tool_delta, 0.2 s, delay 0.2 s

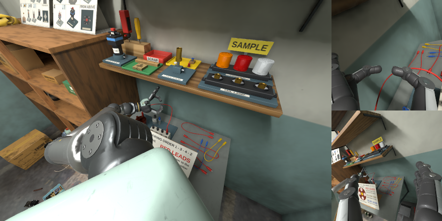R 419 234 -105, 3 7 100, 94 34 -5, 126, tips 0 -75 145, 23 74 147, 0 74 147, -23 74 147. L -24 508 615, 93 9 35, 21 66 -72, 20, tips 0 20 129, 23 -102 129, 0 -18 130, -23 -100 131. Base. Head 61 43. Camera 810, 0 68 73, 100 0 0

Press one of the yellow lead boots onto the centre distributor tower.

R500500500500500500500t500500500 L514540587483502524501t500500500i500500500m500500500r500497497 B500500500 E499500
